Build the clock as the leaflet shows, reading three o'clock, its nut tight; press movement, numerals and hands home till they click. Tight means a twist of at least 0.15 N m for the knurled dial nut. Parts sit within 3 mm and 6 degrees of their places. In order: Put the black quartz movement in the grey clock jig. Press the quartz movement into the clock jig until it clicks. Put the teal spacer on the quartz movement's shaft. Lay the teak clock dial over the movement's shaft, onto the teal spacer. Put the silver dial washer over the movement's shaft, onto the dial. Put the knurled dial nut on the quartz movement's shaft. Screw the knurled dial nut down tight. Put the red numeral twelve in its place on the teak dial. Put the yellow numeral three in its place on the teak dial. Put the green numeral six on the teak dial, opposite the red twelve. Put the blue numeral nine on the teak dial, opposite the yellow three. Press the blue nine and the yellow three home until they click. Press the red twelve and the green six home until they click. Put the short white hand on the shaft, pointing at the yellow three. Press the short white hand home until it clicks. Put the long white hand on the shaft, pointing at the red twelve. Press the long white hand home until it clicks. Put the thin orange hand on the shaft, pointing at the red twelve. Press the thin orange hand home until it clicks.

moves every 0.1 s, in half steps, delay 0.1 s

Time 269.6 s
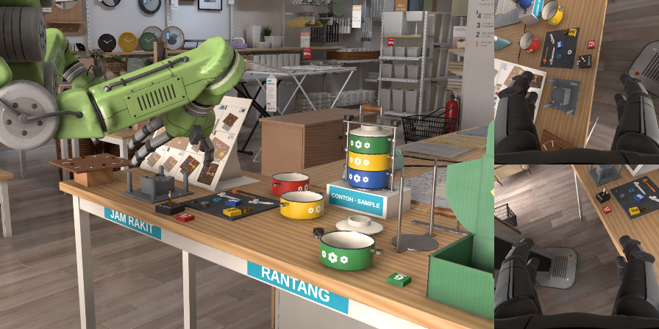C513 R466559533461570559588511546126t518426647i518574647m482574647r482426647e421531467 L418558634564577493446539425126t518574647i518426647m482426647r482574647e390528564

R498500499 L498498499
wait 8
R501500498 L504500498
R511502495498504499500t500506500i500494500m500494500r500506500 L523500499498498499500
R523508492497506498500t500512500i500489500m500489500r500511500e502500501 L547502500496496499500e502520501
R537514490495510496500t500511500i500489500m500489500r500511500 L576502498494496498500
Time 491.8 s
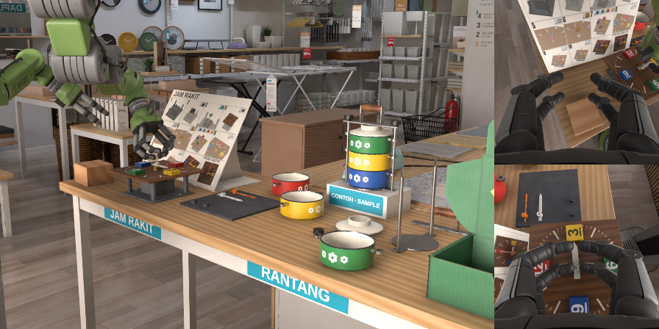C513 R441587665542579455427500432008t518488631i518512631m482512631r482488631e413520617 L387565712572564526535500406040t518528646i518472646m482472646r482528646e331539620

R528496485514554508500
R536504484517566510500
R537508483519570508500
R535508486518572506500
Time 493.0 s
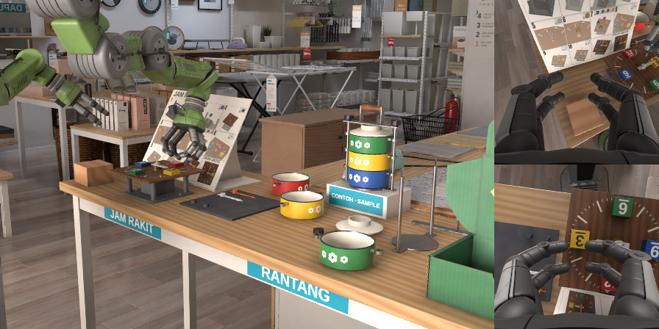C513 R455589660473590466423501563022t518481631i518519631m482519631r482481631e441512614 L387565713572564526535500406040t518528646i518472646m482472646r482528646e331539620

R523504499503572500500
R523506499500572500500
R524506500500572500500
R526504502502574501500
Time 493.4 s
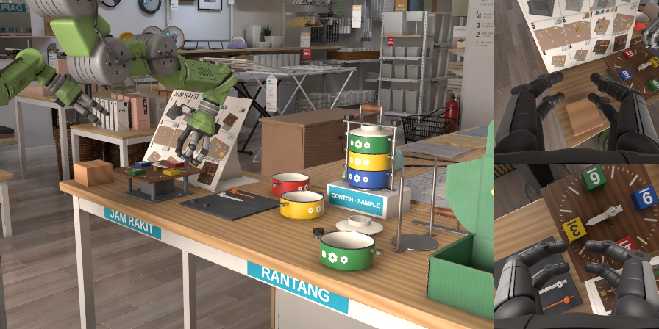C513 R460590661459590486468500595022t518481631i518519631m482519631r482481631e446514606 L387565712572564526535500406040t518528646i518472646m482472646r482528646e331539620

R527504500503574500500
R530504499501572498500
R532506501500572500500
R536506499504572505500
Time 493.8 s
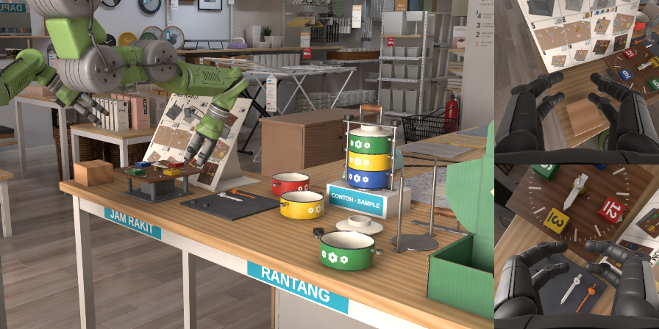C513 R466592663458590510523500597022t518481631i518519631m482519631r482481631e447517596 L387565712572564526535500406040t518528646i518472646m482472646r482528646e331539620

R540504496509570511500
R545504496512570514500
R546506494515568513500
R545512493516566512500
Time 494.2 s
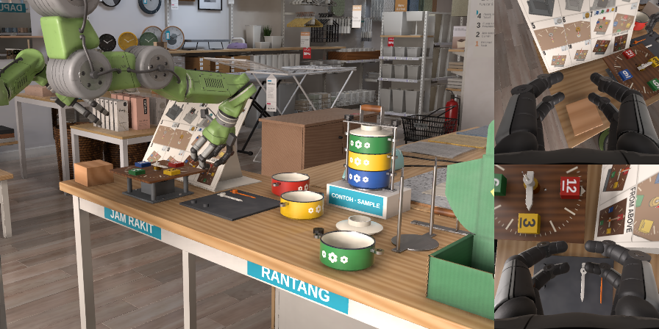C513 R475593663464586536570500571022t518481631i518519631m482519631r482481631e446521586 L387565712572564526535500406040t518528646i518472646m482472646r482528646e331539620

R537518493516558509500
R522528494512536504500
R507534497
R500526500
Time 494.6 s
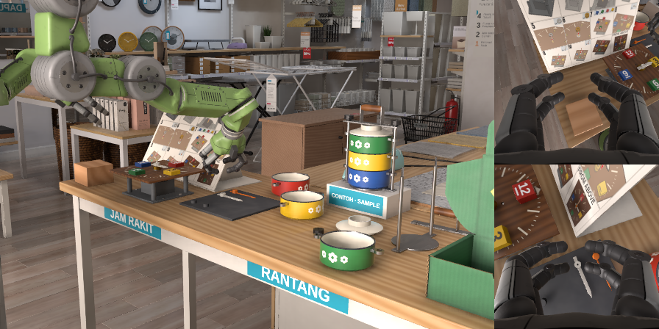C513 R484597663477579557592500538022t518481631i518519631m482519631r482481631e442526578 L387565712572564526535500406040t518528646i518472646m482472646r482528646e331539620

hold
hold
R497498498500500500500
hold
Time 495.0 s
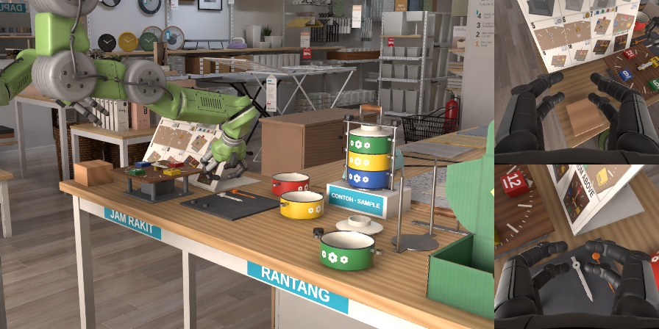C513 R484600663477579557593499538022t518481631i518519631m482519631r482481631e443527578 L387565712572564526535500406040t518528646i518472646m482472646r482528646e331539621

R500508497
R500522497
R500534497500502500500
R498538499
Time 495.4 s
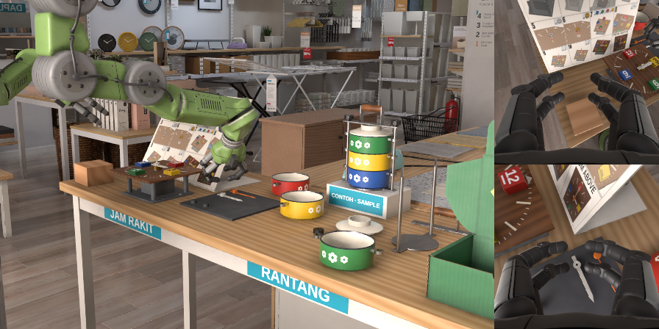C513 R484603663477579557593499538022t518481631i518519631m482519631r482481631e443528578 L387565712572564526535500406040t518528646i518472646m482472646r482528646e331539620

R498536499
R498528499
R500520497
R500512497
